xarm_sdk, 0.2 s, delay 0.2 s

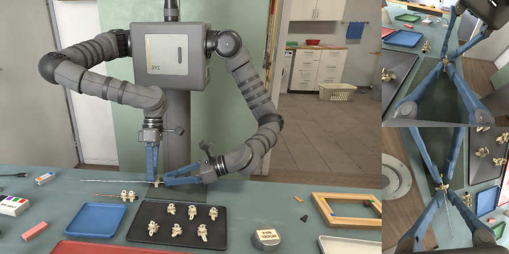R 455 45 828, 34 4 -94, 93 11 35, 9. L 451 101 824, 10 -93 -35, -99 -11 0, 8. Camera 1097 317 1291, -90 -20 -38, -21 98 0
right.set_servo_cartesian([455.2, 44.8, 828.1, 159.8, 0.1, 96.9])
right.set_gripper_position(65)
left.set_servo_cartesian([451.2, 101.0, 824.1, 179.4, -69.8, -83.1])
left.set_gripper_position(55)

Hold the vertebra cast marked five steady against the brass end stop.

right.set_servo_cartesian([455.2, 44.8, 828.0, 159.8, 0.1, 96.9])
right.set_gripper_position(56)
left.set_servo_cartesian([453.0, 84.4, 823.1, 180.2, -69.5, -83.4])
left.set_gripper_position(46)
